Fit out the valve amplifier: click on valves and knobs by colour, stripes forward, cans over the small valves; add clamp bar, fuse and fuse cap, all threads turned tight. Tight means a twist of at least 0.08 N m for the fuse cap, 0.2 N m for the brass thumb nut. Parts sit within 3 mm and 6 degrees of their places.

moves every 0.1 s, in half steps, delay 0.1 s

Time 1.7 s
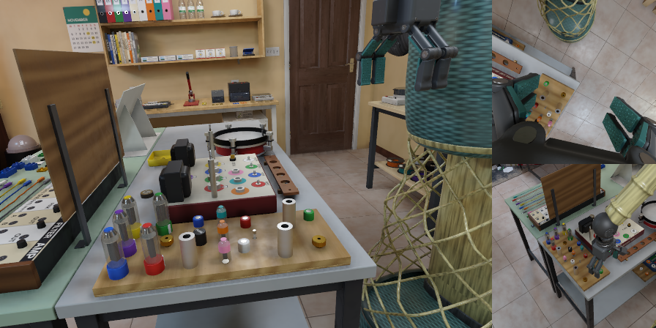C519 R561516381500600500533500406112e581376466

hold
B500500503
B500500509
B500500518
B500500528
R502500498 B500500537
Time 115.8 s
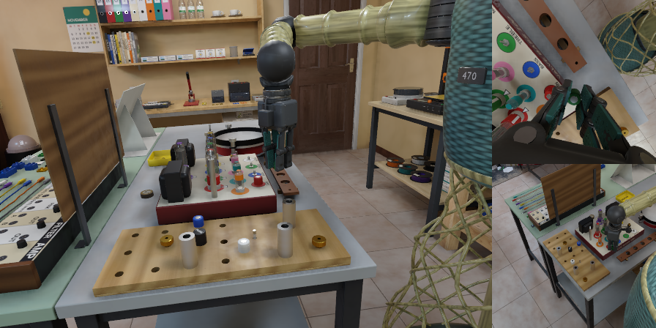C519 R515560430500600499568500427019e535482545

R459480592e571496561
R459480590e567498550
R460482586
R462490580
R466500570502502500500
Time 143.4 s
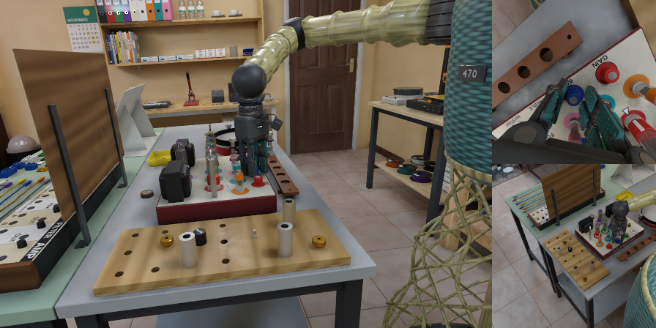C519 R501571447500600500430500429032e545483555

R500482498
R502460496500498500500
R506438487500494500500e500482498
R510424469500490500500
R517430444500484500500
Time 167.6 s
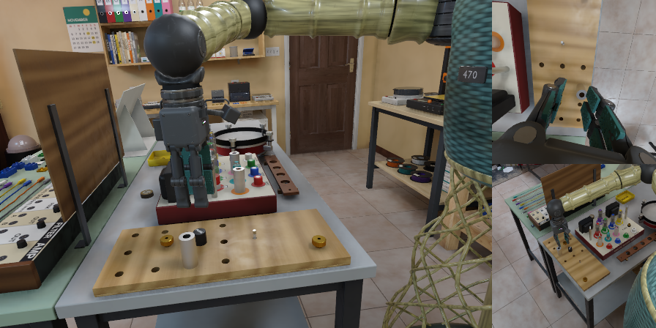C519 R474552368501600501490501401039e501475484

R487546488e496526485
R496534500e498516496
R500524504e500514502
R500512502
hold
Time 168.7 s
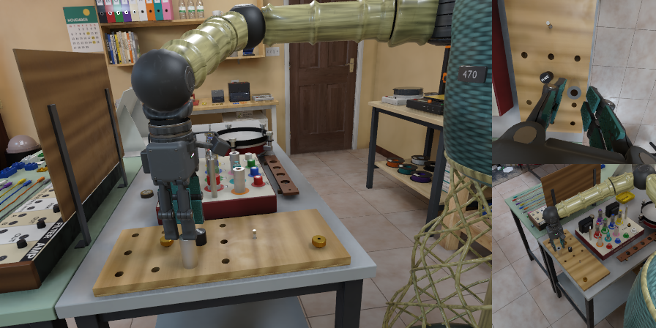C519 R470563364500600500490500401039e499481478

R500520500
R500538500
R500542500e498526496
R500536500e500526496
R502526500
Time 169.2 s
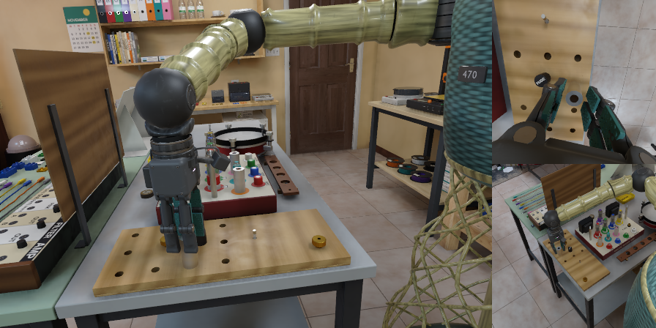C519 R470571364500600500490500401039e499484478

R500512498
hold
hold
R502500500500500500478
hold
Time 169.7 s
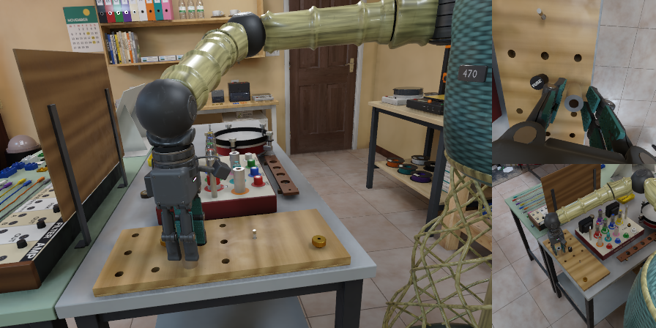C519 R470573364500600500490500401039e499486477

hold
hold
R500500500
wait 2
R502480500500500500490
R504456504e503478512
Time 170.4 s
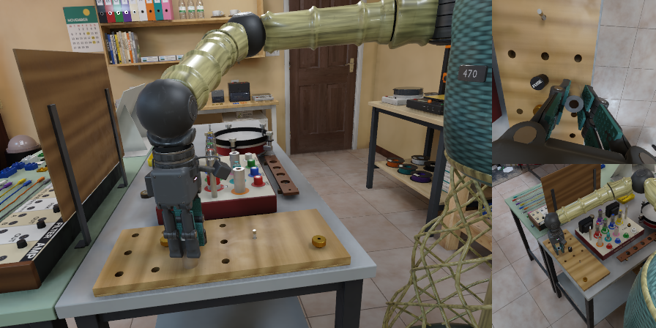C519 R470573364500600500490500401024e499486477

R513434524e508466535
R527426545e514460556
R540434567e521464577
R547450582e528468588
R550464590500502498500e535474597
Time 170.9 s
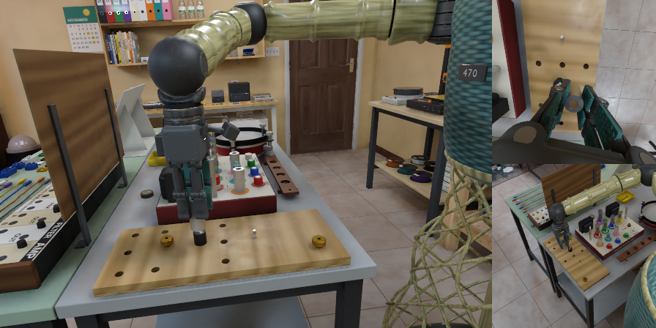C519 R475558373499600500490500401023e502477489

R545466594e539478595
R541468599e545484598
R534468601e549484594
R526468602e555482595
R520468603e560484592
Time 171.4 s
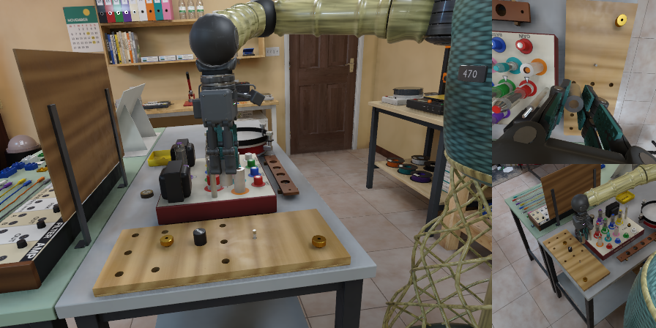C519 R487548399499600499489499401023e514472516

R512468606502502498500e564488590
R508470606e568496591
R502476599e564500576
R500488589e559502565
R498512566e541510543
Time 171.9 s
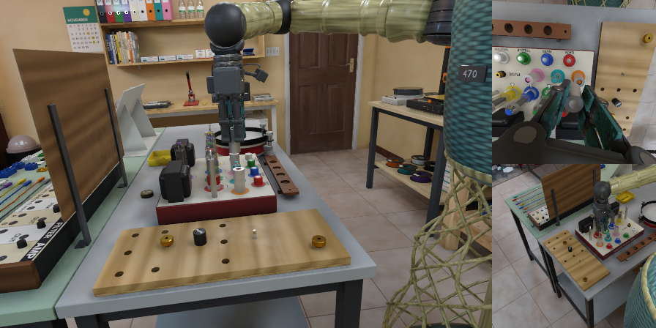C519 R490540427500600500488499401023e531469540

R499534540e525520529
R498542518e507518509
R500536504
R500520498
R502508498
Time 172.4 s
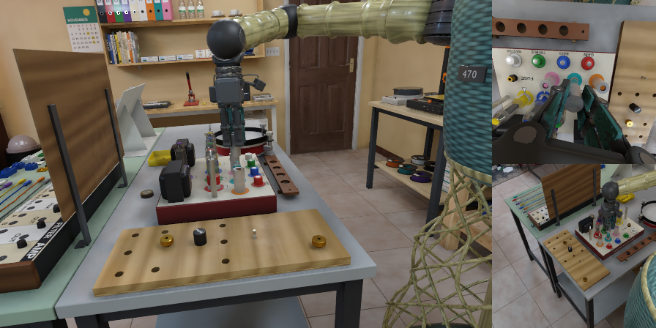C519 R489548438500600500488500401023e537473547

R502504500
R500504500
hold
hold
hold
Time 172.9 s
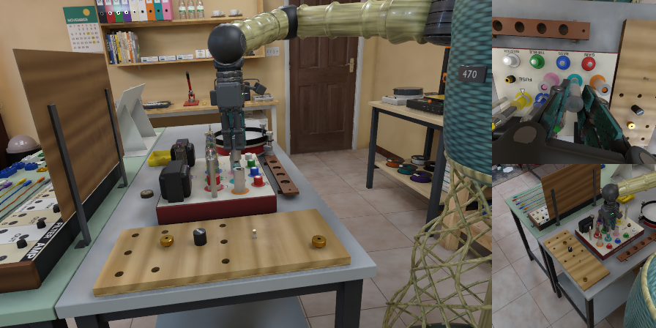C519 R489549438500600500488500401023e537474547

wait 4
R500504498
R500508498
R500510500
R500510500
R502518500
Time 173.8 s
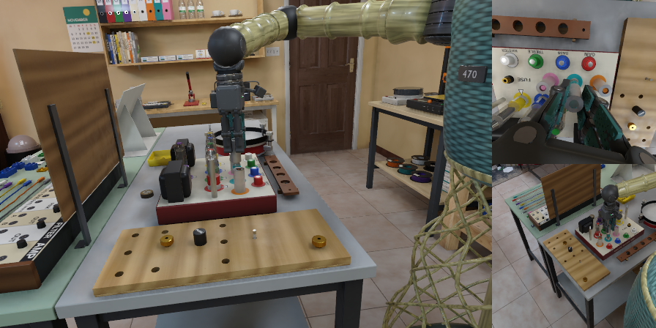C519 R489551438500600500488500401023e537474547

R502528498
R500534498e498518502
R500534500e496520498
R500532500e498516500
R500530500
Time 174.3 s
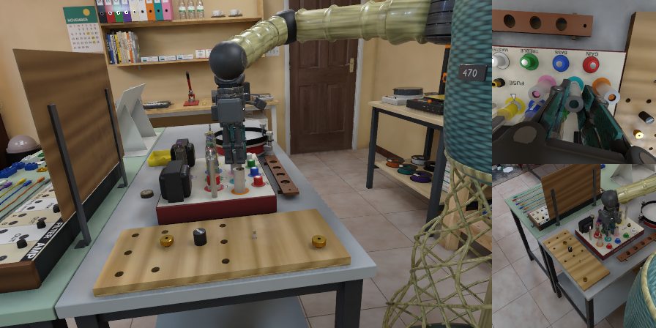C519 R489559438500600500488500401023e536477546

R500524500
R500518498
hold
R502502500
hold
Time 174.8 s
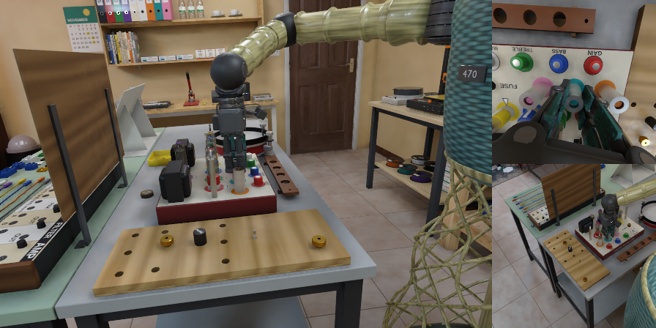C519 R489564437500600500488500401023e535480545

hold
R500502498
R500506498
R500512500
R500522500
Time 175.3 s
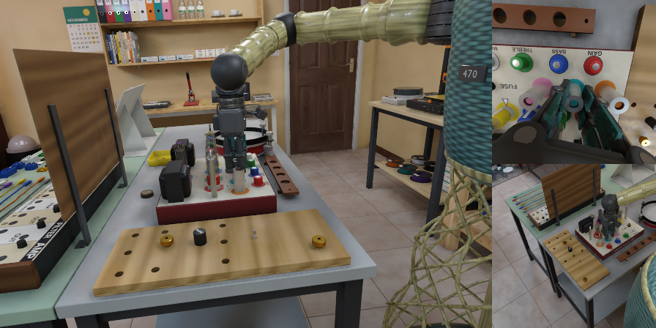C519 R489565437500600500488500401023e535480545

R500528500
R500530500
R500532500
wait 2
R500520500
R500508500e500508500
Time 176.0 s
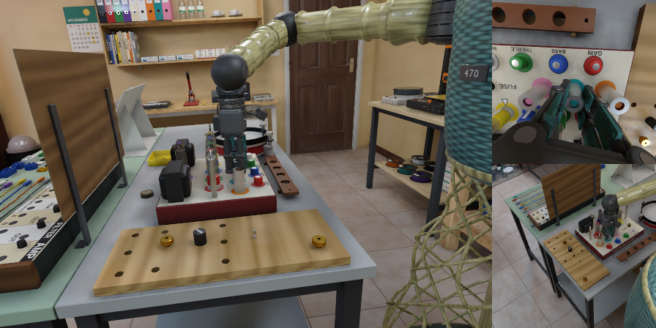C519 R489565437500600500488500401023e535479545

R500502500e502510502
R500498500e500500500
hold
hold
hold
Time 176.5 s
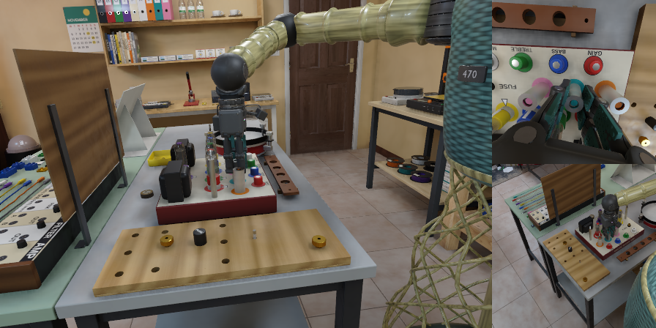C519 R489565437500600500488500401023e535480546

R500498500500500500512
R500500500
hold
hold
hold
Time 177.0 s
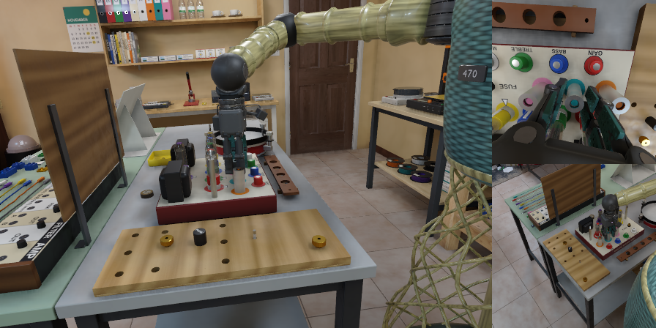C519 R489565438500600500488500401036e536480546

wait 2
R500478498
R502456498
R506444503500494500500e511480509
R509446509500484500500e516484514
R516462518500474498500e520488516
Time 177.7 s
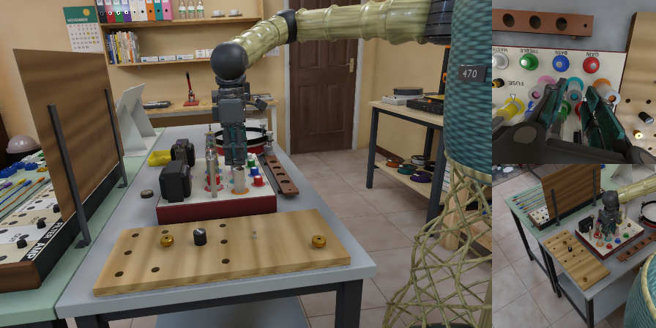C519 R490557438500600500490500401035e537477547

R520480522500468498500e524494521
R521492525500464500500e526498521
R523498523500462500503e527502525
R523502523500462500500e526504521
R521504525500464500506e526502519
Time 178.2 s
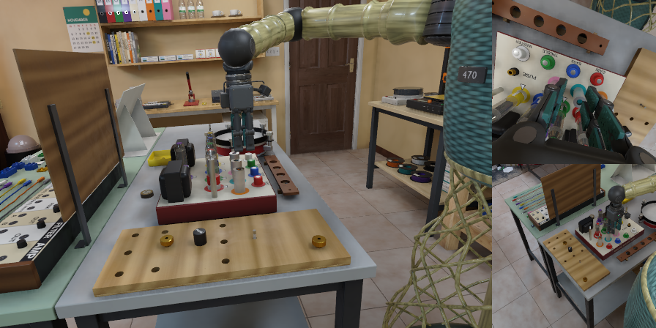C519 R495552444500600500520500402035e544475553

R521506525500464498500e527506523
R521504525500464498509e527506523
R521504523500464500500e528504521
R523506523500464500508e530506522
R521504525500464500500e528506517
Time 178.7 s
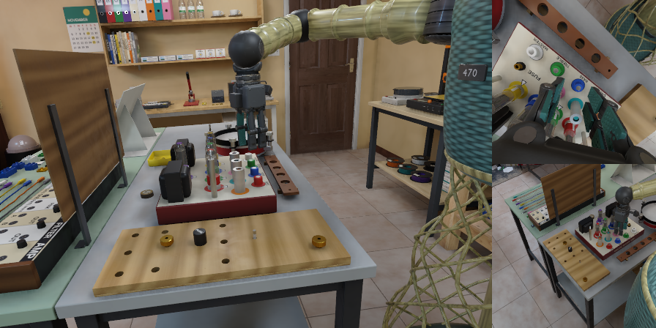C519 R501553451500600500553500415044e551476559

R521504525500464500503e528504517
R523504523500462500500e530504520
R523504525500462500503e532504520
R521506525500464500500e532508520
R521508525500464498500e532508520
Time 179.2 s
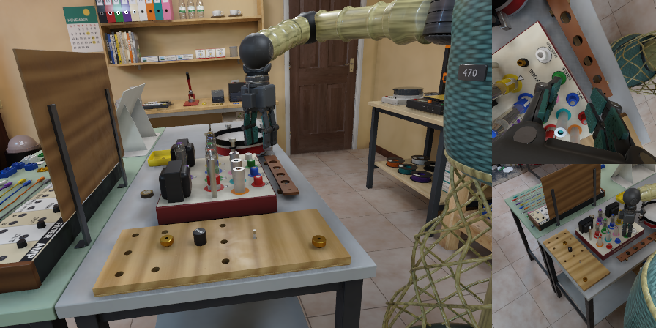C519 R507554458500600499579500439054e560478565

R521508523500464498500e530504518
R521508523502464500500e530506518
R523510523502464500500e530508516
R523516525500464500503
R521518525500464500500
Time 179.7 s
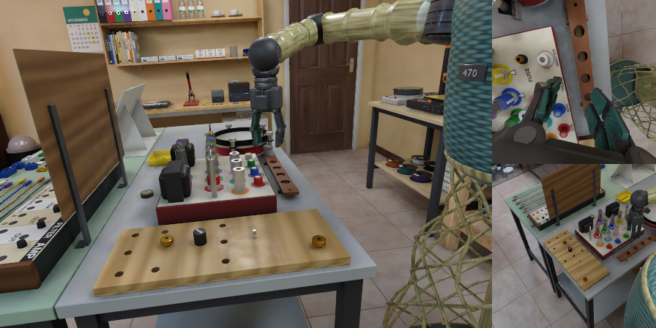C519 R512557465500600500595500469054e568480570

R521522525500464500500
R523532523500464498500
R521540523500466500500
R516552518500474500500
R511558511500482500500
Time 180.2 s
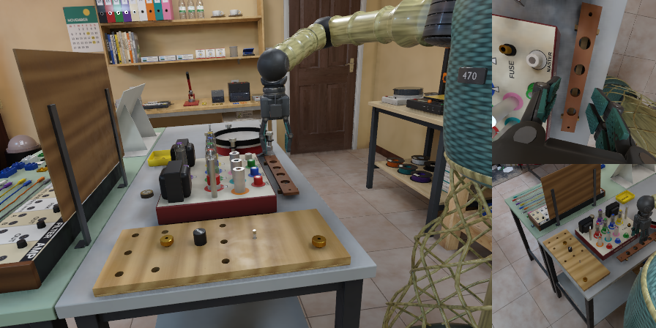C519 R518565471500600500600500503057e578483574

R505550505
R502536500500498500500
R500522500
R500510500
hold
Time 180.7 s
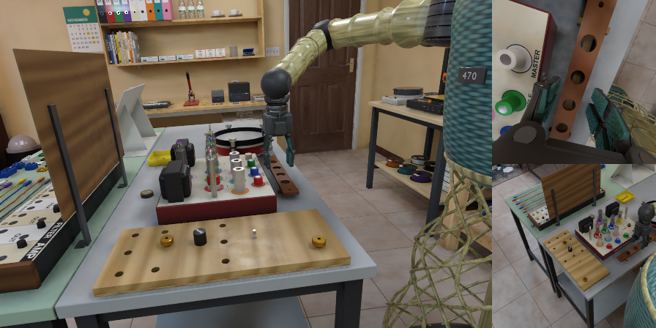C519 R520577473500600500599500512057e577485574

R500502498
hold
hold
hold
R500514498
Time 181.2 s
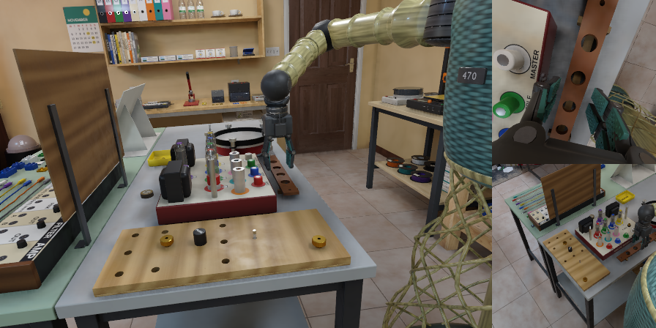C519 R519577473500600500599500511057e577485574

R500528498
R500530498
R500526498e495514495
R500518498
R502510500
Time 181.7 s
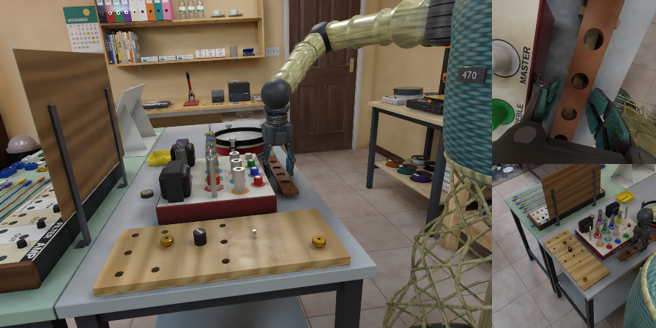C519 R519584473500600500599500511057e575487573

R500504500
hold
R500500498
R500500498500500500473
hold
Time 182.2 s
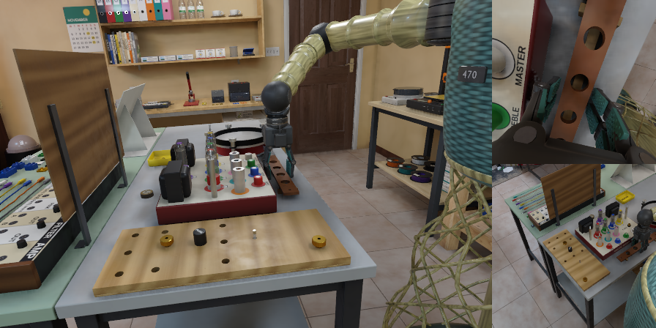C519 R519585473500600500599500511057e575488573

hold
hold
hold
hold
R500480498
R498458498
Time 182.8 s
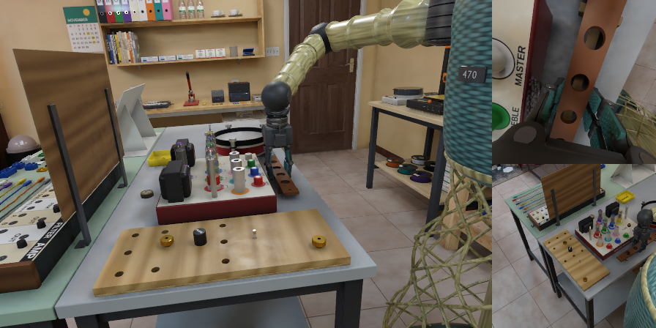C519 R519585473500600500599500511041e575488573

R495432495
R489414493
R477406487
R466408482
R452414476e462478481
